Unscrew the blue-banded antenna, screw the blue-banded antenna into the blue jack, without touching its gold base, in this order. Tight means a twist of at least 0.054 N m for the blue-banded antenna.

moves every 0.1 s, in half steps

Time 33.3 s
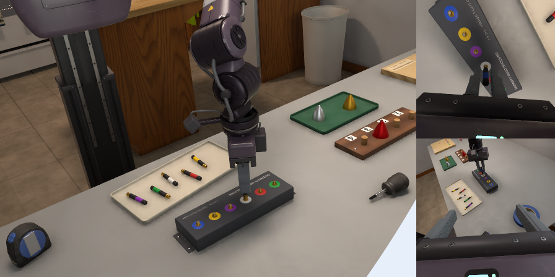C530 R400577400584552517513510401110e304526457 L506629424500600500510500599018e510519489

hold
hold
L502498504500500500482
hold
hold
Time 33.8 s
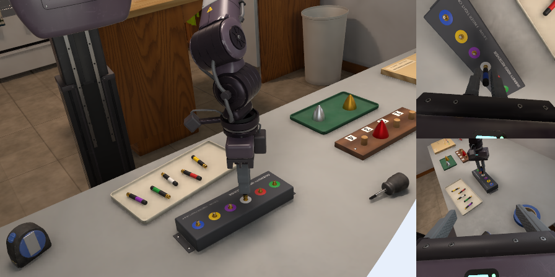C530 R400577400584552517513511401110e304527457 L506629424500600500514500599016e509518488

hold
hold
hold
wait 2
L499498504500454500500
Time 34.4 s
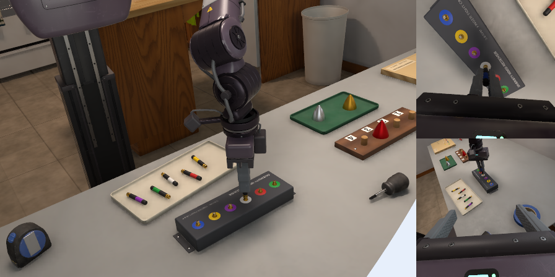C530 R400577400584552517513511401110e304527457 L506629424500600500509500600009e509518489

L499496504500406500500
L499496504499392502500
L499496504499392502500
L499494504500392500500
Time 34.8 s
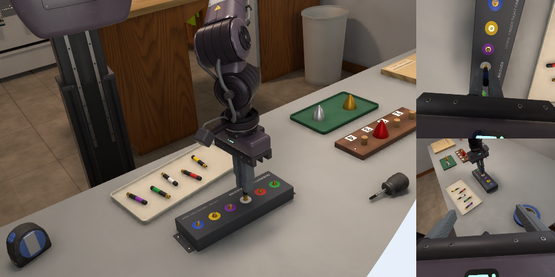C530 R400577399584552517513511401110e304526457 L506629424500600500433500574009e512524491

L499494504500392500500
L499494504500390500500
L499494504500390500500
L499494504500392500500
